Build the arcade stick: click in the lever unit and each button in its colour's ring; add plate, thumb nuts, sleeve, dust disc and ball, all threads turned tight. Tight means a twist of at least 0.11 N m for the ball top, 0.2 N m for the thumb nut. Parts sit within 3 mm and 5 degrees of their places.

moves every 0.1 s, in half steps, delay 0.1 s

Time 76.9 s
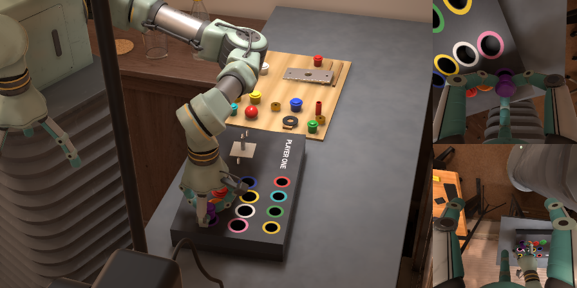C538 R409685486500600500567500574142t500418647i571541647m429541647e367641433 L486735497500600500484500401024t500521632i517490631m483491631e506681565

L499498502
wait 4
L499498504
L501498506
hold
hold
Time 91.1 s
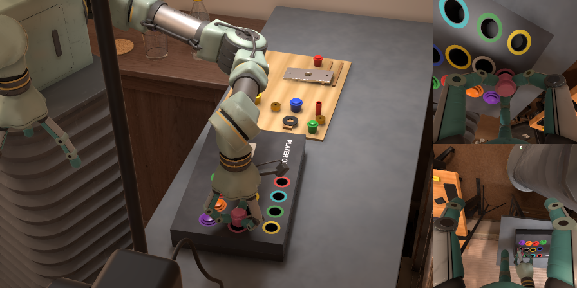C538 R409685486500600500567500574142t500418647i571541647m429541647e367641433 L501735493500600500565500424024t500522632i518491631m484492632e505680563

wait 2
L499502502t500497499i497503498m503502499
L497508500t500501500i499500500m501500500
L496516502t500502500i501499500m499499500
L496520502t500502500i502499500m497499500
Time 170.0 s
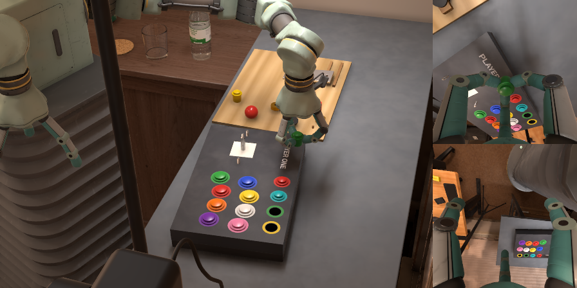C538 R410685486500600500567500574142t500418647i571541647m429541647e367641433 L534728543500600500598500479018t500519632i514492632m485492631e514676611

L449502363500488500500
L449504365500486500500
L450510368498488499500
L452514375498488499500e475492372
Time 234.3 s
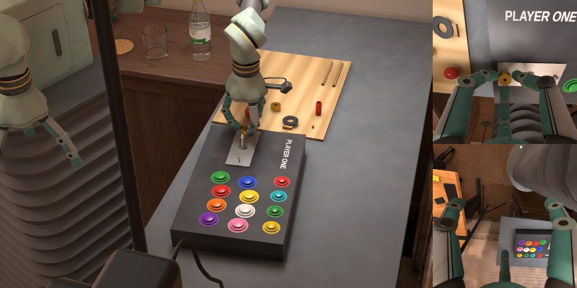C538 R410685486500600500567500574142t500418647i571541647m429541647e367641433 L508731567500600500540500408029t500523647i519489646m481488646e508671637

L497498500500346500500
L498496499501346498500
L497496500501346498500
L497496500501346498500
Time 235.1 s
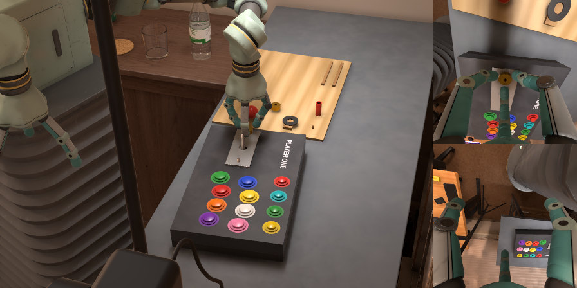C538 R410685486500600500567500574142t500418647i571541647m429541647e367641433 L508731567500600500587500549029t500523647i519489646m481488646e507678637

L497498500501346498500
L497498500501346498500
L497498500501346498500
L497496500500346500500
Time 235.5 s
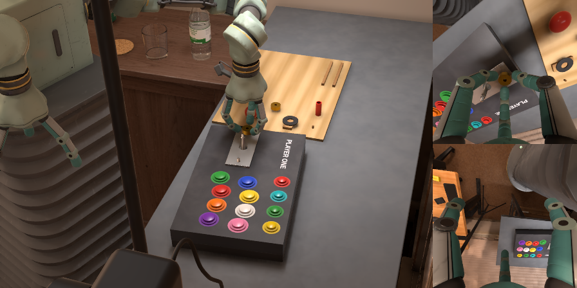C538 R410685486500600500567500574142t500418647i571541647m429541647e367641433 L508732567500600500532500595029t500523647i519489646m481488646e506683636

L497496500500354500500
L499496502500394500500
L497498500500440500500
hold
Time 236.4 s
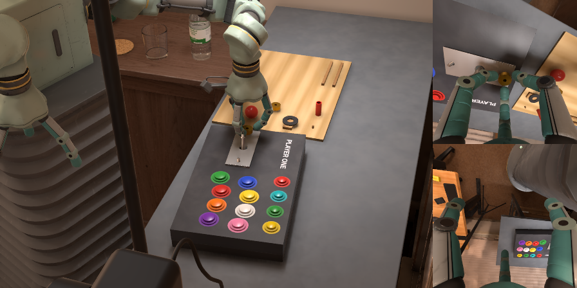C538 R410685486500600500567500574142t500418647i571541647m429541647e367641433 L508732567500600500447500585028t500523647i519489646m481488646e505689635

L497508500500546500500t500494499
L499504502500592500500t500500499i496502500m500501500
L500500500500630500500t500496498i497502498m505502498
L498498499500646500500t500490496i490507495m513506494
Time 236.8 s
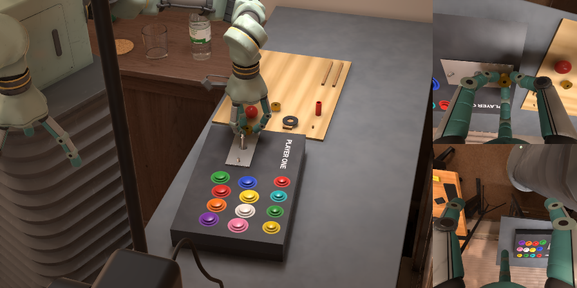C538 R410685486500600500567500574142t500418647i571541647m429541647e367641433 L508733567500600500463500593022t500519647i516490647m482491647e505688636

L497498500500650500500t500485494i484511490m520509490
L497498500497652500500t500489495i488509493m515506493
L497498500499654502500t500489495i487509492m515505492
L496498499499654502500t500488494i485511491m517506491
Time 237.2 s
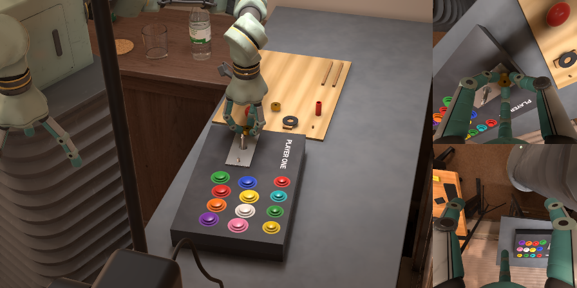C538 R410685486500600500567500574142t500418647i571541647m429541647e367641433 L508733567500600500550500586019t500517646i515490646m484492646e506683636

L496496499500654500500t500486494i483512490m519507490
L496496499500652500500t500485493i482512489m520508489
L496496502500654500500
L496496502500654500500m519507490
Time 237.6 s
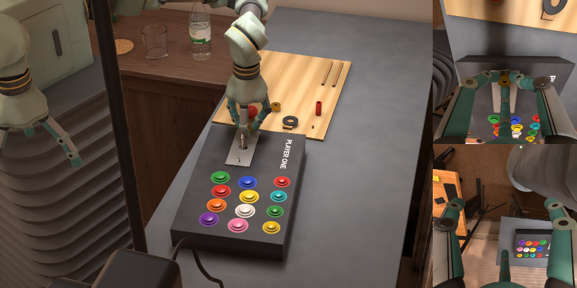C538 R410685486500600500567500574142t500418647i571541647m429541647e367641433 L508733567500600500598500520019t500517646i515491646m484492646e507678637

L496496502499654502500
L496496502499652502500
L496496502499652502500
L496496502500652500500
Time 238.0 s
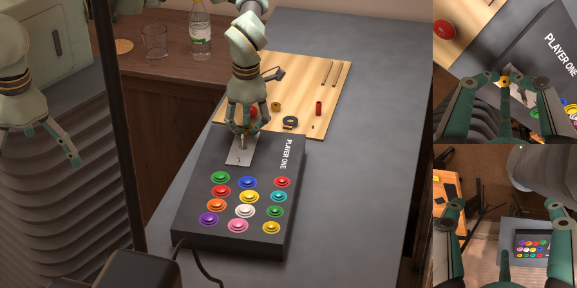C538 R410685486500600500567500574142t500418647i571541647m429541647e367641433 L508733566500600500581500441019t500517646i515491646m484492646e508674637

L497496500500654500500
L497496500500654500500i482513489m520506490
L499496502499654502500
L499496502499654502500
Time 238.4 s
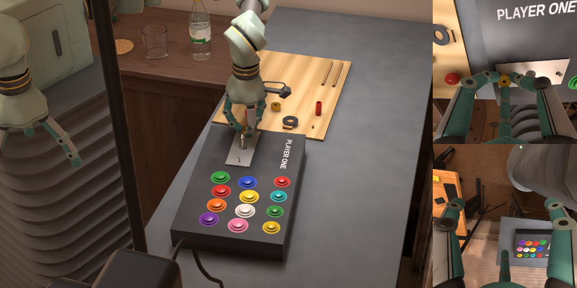C538 R410685486500600500567500574142t500418647i571541647m429541647e367641433 L508733566500600500510500400019t500517646i515491646m485491646e508671637

L499496502499654502500
L499496502498654499500
L499496502498652499500
L500496500498652499500
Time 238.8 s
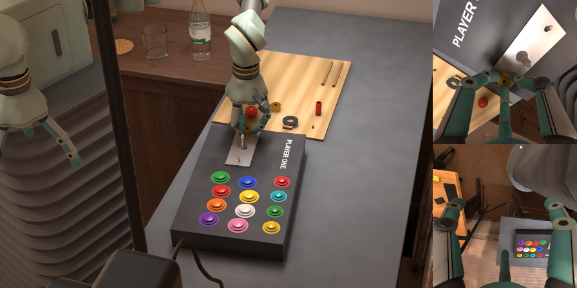C538 R410685486500600500567500574142t500418647i571541647m429541647e367641433 L508733567500600500433500426019t500517646i516491646m485491646e509668637

L498496499500654500500
L498496499500654500500
L498496499500654500500
L498496499500646500500
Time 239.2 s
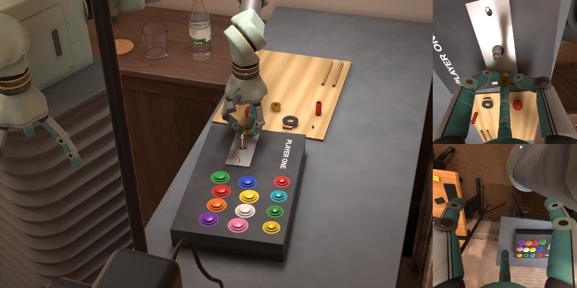C538 R410685486500600500567500574142t500418647i571541647m429541647e367641433 L508733567500600500400500500019t500517646i516491646m485491646e509666637

L498496499500608500500e504480491
hold
L497496498500524500500t500488494i483510490m518506491
Lt500486493i481511488m519507489
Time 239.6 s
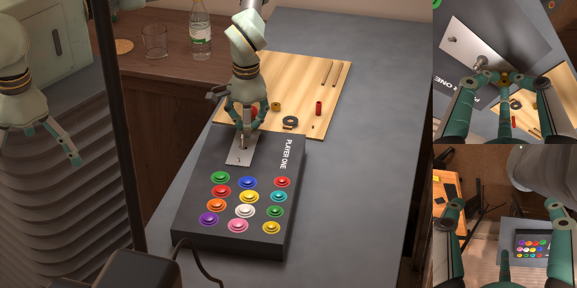C538 R410685486500600500567500574142t500418647i571541647m429541647e367641433 L508733567500600500415500553019t500517646i516491646m485491646e509663637

hold
Li481512488
L497492498t500493497i490506495m510503495
L497488498t500501500i500500501m500500501
L497486498500474500500t500502500i501499500m499499500
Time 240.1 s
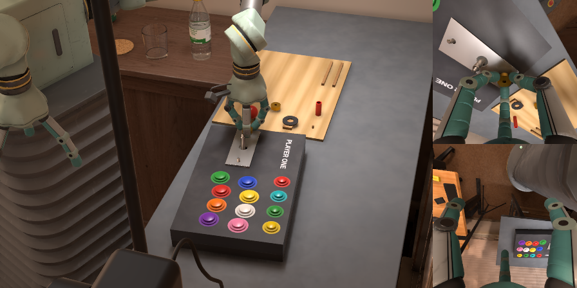C538 R410685486500600500567500574142t500418647i571541647m429541647e367641433 L508733567500600500417500555020t500517646i516491646m485491646e509663636

L497486498500430500500t500502500i502499500m498499500
L497490500500386500500t500502499i503499499m498499499
L497496500501360498500i502499500
L498498503501350498500t500502500
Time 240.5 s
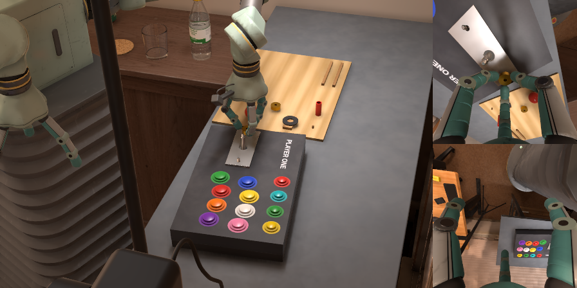C538 R410685486500600500567500574142t500418647i571541647m429541647e367641433 L508731566500600500402500521025t500520646i518490646m482490646e509663636

L497498500501348498500
L497498500500346500500
L497498500500346500500t500501500i501500500
L497498500500346500500
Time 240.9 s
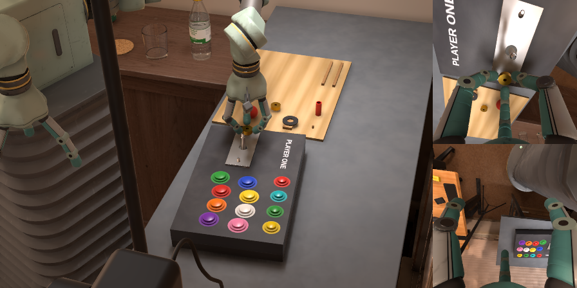C538 R410685486500600500567500574142t500418647i571541647m429541647e367641433 L508732567500600500419500442027t500522646i519489646m481489646e509666637

L496498502501348498500
L497496500501348498500
L497496500501348498500
L497496500500346500500
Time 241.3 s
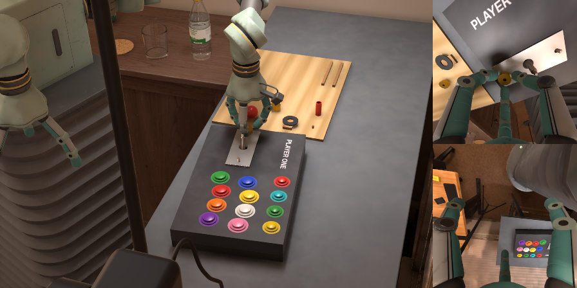C538 R410685486500600500567500574142t500418647i571541647m429541647e367641433 L508732567500600500488500401028t500522646i520489646m481489646e509669637

L497498500500346500500
L497498500500346500500
L497498500501346498500
L497498500501346498500
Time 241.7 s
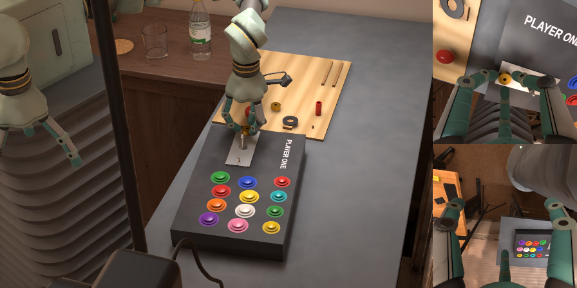C538 R410685486500600500567500574142t500418647i571541647m429541647e367641433 L508732567500600500566500425028t500522646i520489646m481489646e508672637

L497498500501346498500
L497498500501348498500
L497496500500348500500
L497496500500348500500
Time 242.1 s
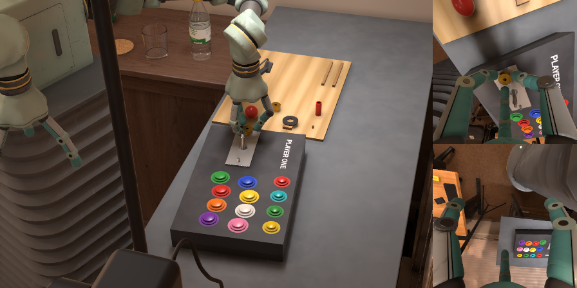C538 R410685486500600500567500574142t500418647i571541647m429541647e367641433 L508732567500600500600500499028t500522646i520489646m481489646e508676637

L497496500500346500500
L497498500501346498500m499499500
L497498500501346498500e498524493
L497498500501346498500
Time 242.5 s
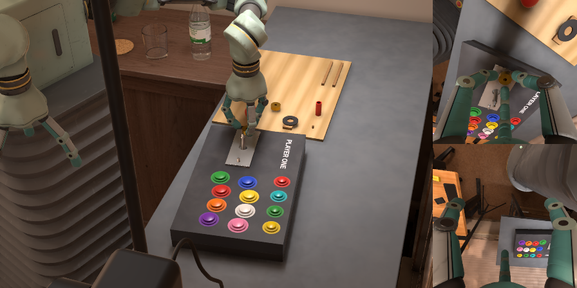C538 R410685486500600500567500574142t500418647i571541647m429541647e367641433 L508731567500600500568500574028t500522646i520489646m481489646e507680637

L499498502500346500500
L497498500500372500500
L497498500500416500500
L497496500
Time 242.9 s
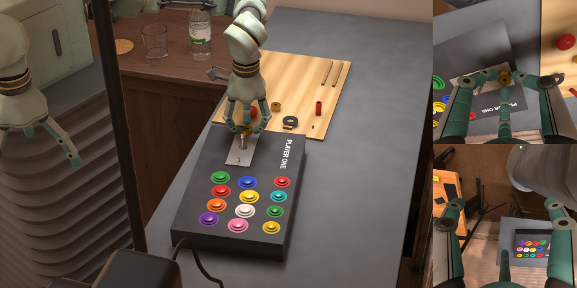C538 R410685486500600500567500574142t500418647i571541647m429541647e367641433 L508732567500600500496500600029t500522646i520489646m480488646e506684636

hold
hold
hold
L497504500t500497500i496502500m503502500
L497508500500508500500t500496500
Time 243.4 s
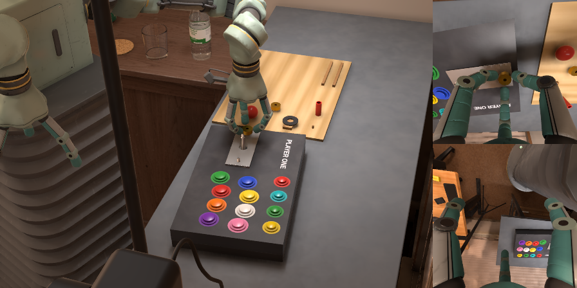C538 R410685486500600500567500574142t500418647i571541647m429541647e367641433 L508732567500600500485500599029t500522646i520489646m480488646e506685636

L497510500500544500500t500496500i496502500m504502500
L497504500500586500500t500496500i495502500m504502500
L497500500500622500500t500499500i499501500m501501500
L499498502500638500500t500491496i489507494m511507494
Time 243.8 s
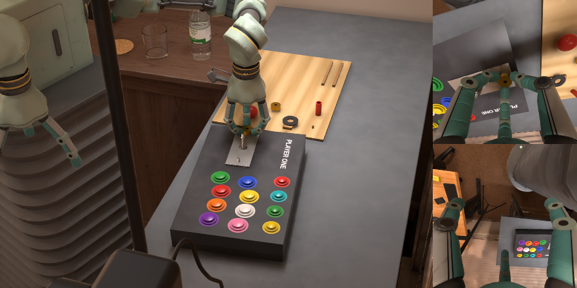C538 R410685486500600500567500574142t500418647i571541647m429541647e367641433 L508733567500600500503500600022t500519647i516490647m483490647e506685636

L499498502500642500500t500485492i481513487m520511488
L500498500500644500500t500484492i481513487m520511488
L500496500497644500500
L498496499499644502500t500484492i481514487m519512488
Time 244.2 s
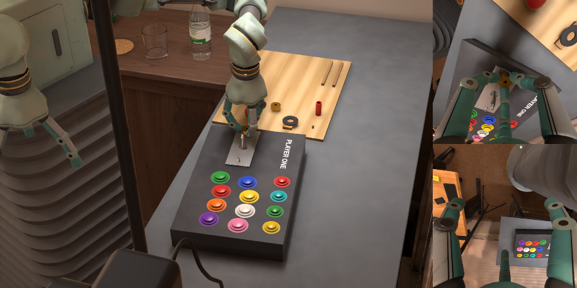C538 R410685486500600500567500574142t500418647i571541647m429541647e367641433 L508733567500600501577500563019t500518646i514491646m485491646e507680637

L498496499499644502500
L498496499500644500500t500482490i478516485m522513486
L498496499498644499500t500484491i481514487m519511488
L498496499498644499500t500482490i479516485m521513486
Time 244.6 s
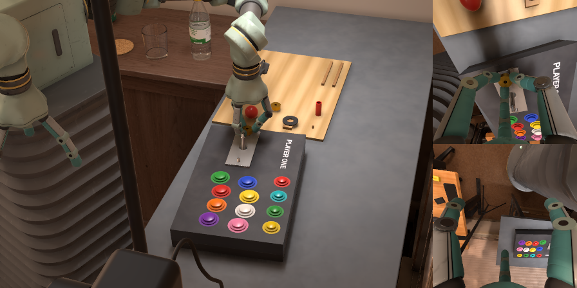C538 R410685486500600500567500574142t500418647i571541647m429541647e367641433 L508733567500600500600500490018t500517646i514491646m485491646e508676637

L497496500498644499500t500484492i481515487m518512488
L497496500500644500500t500482491i478516485m521514486
L497496500500644500500t500480489i476517482m523515483
L496496499500644500500t500485492i483514488m517511489
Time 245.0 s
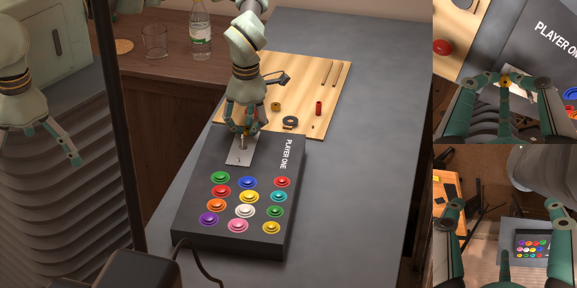C538 R410685486500600500567500574142t500418647i571541647m429541647e367641433 L508733567501600500563500423018t500517646i514491646m485491646e508673637

L496496499499644502500
L496496499499646502500t500485493
L496496499500646500500t500484492i482515487m518512488
L496496499500646500500t500482490i479516485m521513486
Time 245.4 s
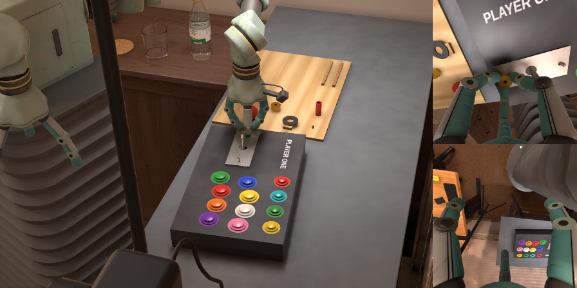C538 R410685486500600500567500574142t500418647i571541647m429541647e367641433 L508733567500600500490500401019t500518646i514491646m485491645e508670637

L496496499500644500500t500479489i477518483m523515484
L496496499500644500500t500478488i476519481m525515483
L496496499500644500500
L494496501500644500500
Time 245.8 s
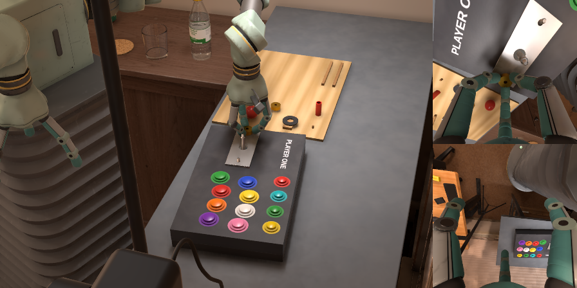C538 R410685486500600500567500574142t500418647i571541647m429541647e367641433 L508733567500600500422500437018t500517646i513490646m484493646e509668637

L493496502502646501500i478520482m528512482
L495496504502638501500
L495496506502602501500t500479488i481518484m532508481
L497496508500558500500
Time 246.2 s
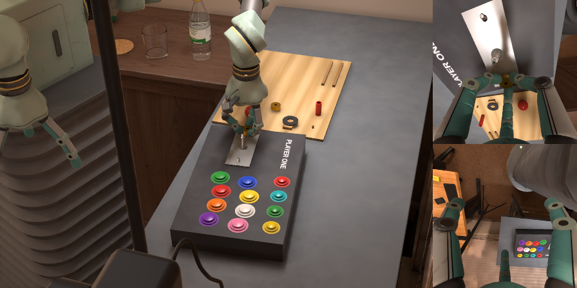C538 R410685486500600500567500574142t500418647i571541647m429541647e367641433 L508733566500600500400500509018t500517646i510491645m480497646e509665636

L498496506500524500500i483523484m534504481
Li481525482m531502482
hold
Li481527482m531500483
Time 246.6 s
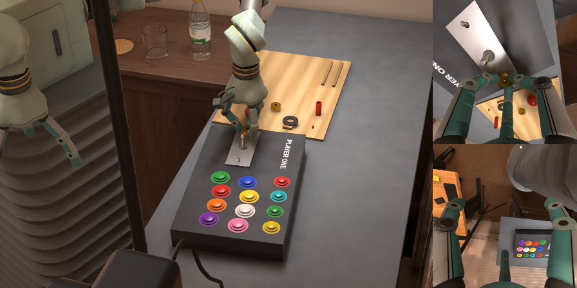C538 R410685486500600500567500574142t500418647i571541647m429541647e367641433 L508733567500600500403500525017t500516645i512488645m483499645e509665637

L497496500500508500500
L497496500500524500500i482528481m532498482
L497496500500538500500
L497496500500548500500t499480489i482529481m532497483
L497496500500544500500t499480489i482530481m532496483
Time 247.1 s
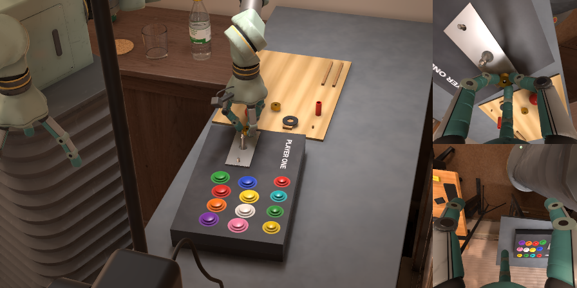C538 R410685486500600500567500574142t500418647i571541647m429541647e367641433 L508733567500600500406500533017t500516645i512488645m483499645e509664637

Lt499480489m533495483
Lt499480489i483531480m533494483
hold
Lt499480489i483533480m533493483
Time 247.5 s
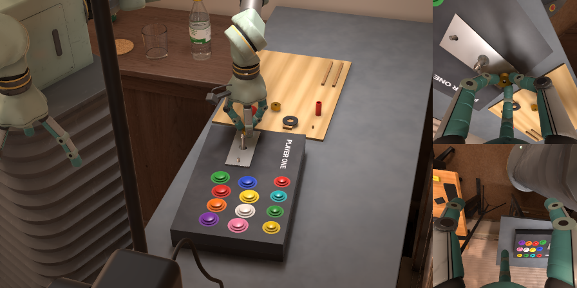C538 R410685486500600500567500574142t500418647i571541647m429541647e367641433 L508733567500600500413500550018t500516645i512488645m483499645e509664637

Lt499480489
Lt499480489
Lt499480489m533493483
L497496498t499480489
Lt499480489
Lt499480489
Lt499480489
Lt499480489
Lt498480488
Lt498480488
Lt499485492i485525485m527496487
L497492498t500495498i494507497m508501497
L497488498t500501500i501500500m499500500
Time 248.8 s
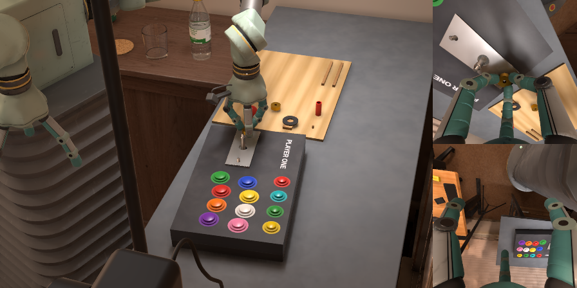C538 R410685486500600500567500574142t500418647i571541647m429541647e367641433 L508733567500600500413500550018t500516645i512488646m483498645e509664637

L497474500t500502500i502500500m499498500
L499464504501498498500t500503500i504500500m499497500
L505462519501484498500t500504500i504499500m498497500
L512472534500468500500t500508501i509497501m493492501
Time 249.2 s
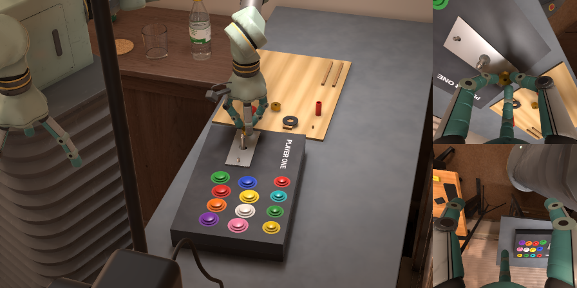C538 R410685486500600500567500574142t500418647i571541647m429541647e367641433 L508731567500600500414500550022t500519645i514487646m481497645e509663637

L518486546500456500500t500508501i509498501m494491501
L521496551500450500500m496491501
L521502554500448500500i504500500
L523504553500446500500
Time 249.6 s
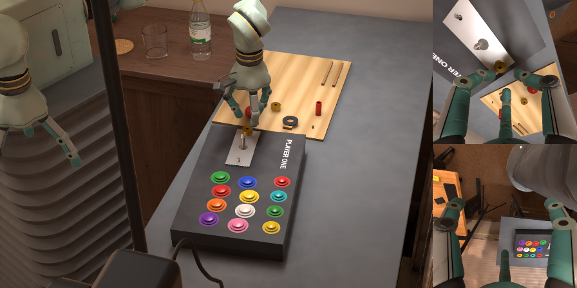C538 R410685486500600500567500574142t500418647i571541647m429541647e367641433 L511728572500600500405500533038t500527646i523485647m475489646e506662643

L523506553500446500500t500501500
L523510553500448500500m500499500
L521510554501448498500
L521510554501448498500
